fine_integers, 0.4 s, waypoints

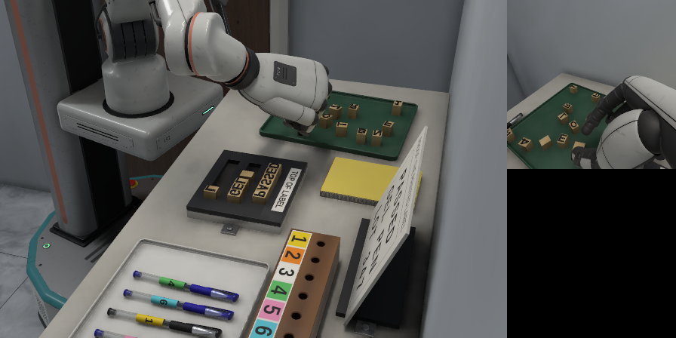R 559 -115 69, -24 54 -80, 89 45 3, 9, tips 29 42 177, 30 86 178, 7 57 90, -14 54 83, -30 54 78. Camera 1029 -981 598, -46 70 -55, 84 54 -2
55913,-11475,6919,-13382,-22007,-4791,857,2939,4163,17723,3011,8598,17784,734,5703,9046,-1412,5355,8339,-3029,5352,7768

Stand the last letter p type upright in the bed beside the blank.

56078,-9679,5288,-12971,-21655,-5047,842,2929,4188,17720,3013,8604,17783,735,5706,9040,-1436,5360,8327,-2960,5363,7774
